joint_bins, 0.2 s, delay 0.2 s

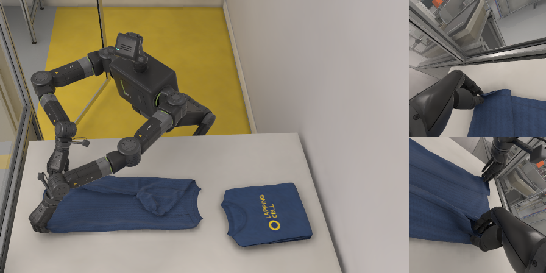R joints 98 19 -90 93 57 -67 58, 575 28 823, 0 0 -100, 92 38 0, 15, tips 15 32 125, 21 62 125, 4 62 125, -13 61 122, -27 64 109. L joints 100 11 -89 29 78 -54 18, 789 170 839, 0 1 -100, -100 6 0, 0, tips 14 -39 126, 21 -54 127, 1 -53 127, -13 -47 122, -28 -49 109. Torso joints 169. Base. Camera 1119 1140 2465, -53 -37 -76, -64 76 8

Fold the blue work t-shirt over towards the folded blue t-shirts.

128 128 128 128 128 128 128 0 128 130 128 128 125 128 128 126 128 128 125 128 128 126 128 128 128 128 128 128 128 128 0 128 128 128 128 128 128 128 128 128 128 128 128 128 128 128 128 128 128 128
